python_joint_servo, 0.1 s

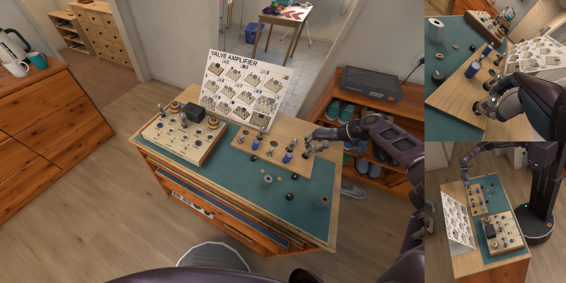R joints 67 57 -82 52 125 -60 -77, 538 -374 83, 0 0 -100, 55 83 0, 22, tips 13 21 105, 20 56 106, 5 56 105, -8 34 49, -18 33 45. Torso joints 757. Base. Head 5 52. Camera 126 2 611, 61 5 -79, 8 -100 0
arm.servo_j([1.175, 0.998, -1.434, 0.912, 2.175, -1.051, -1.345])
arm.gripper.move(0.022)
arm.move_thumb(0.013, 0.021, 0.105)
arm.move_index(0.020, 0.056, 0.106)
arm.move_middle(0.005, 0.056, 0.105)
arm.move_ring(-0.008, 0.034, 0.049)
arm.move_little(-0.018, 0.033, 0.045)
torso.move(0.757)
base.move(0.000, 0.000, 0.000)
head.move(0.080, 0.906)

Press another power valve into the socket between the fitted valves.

arm.servo_j([1.250, 1.051, -1.428, 1.001, 2.128, -1.097, -1.254])
arm.gripper.move(0.007)
arm.move_thumb(0.014, 0.035, 0.101)
arm.move_index(0.019, 0.050, 0.104)
arm.move_middle(0.005, 0.049, 0.103)
arm.move_ring(-0.008, 0.035, 0.048)
arm.move_little(-0.018, 0.034, 0.044)
